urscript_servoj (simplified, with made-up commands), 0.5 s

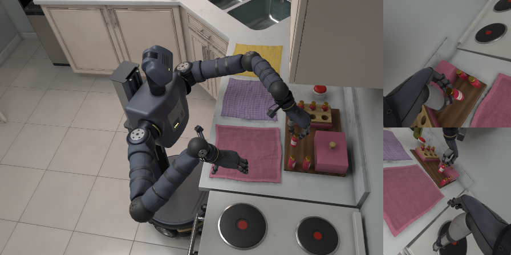R joints 95 60 -56 113 -85 90 -160, 469 -222 1082, 0 0 -100, 82 58 0, 96, tips 15 -12 123, 21 106 124, 4 106 125, -13 107 122, -28 104 102. L joints 106 20 -83 72 75 -79 44, 664 53 1052, 0 0 -100, -99 17 0, 11, tips 14 -31 124, 24 -60 125, 6 -54 124, -10 -42 56, -22 -42 51. Torso joints 572. Base. Camera 752 -866 2196, -35 54 -77, 90 42 -11
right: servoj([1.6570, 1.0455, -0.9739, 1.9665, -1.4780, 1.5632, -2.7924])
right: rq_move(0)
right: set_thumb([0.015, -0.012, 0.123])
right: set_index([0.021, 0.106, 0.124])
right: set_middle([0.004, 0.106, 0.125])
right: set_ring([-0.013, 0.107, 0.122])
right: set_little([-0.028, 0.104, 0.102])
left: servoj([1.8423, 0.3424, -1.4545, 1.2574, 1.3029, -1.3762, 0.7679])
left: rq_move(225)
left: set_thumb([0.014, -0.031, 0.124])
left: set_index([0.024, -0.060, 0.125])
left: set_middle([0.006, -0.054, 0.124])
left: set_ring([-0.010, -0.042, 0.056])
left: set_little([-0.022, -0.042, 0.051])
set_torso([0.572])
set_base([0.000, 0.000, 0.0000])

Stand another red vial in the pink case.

left: servoj([1.8208, 0.4666, -1.4173, 1.2405, 1.3200, -1.3648, 0.6209])
left: rq_move(255)
left: set_thumb([0.017, -0.044, 0.120])
left: set_index([0.023, -0.050, 0.122])
left: set_middle([0.006, -0.051, 0.123])
left: set_ring([-0.011, -0.043, 0.056])
set_base([0.000, 0.000, 0.0001])
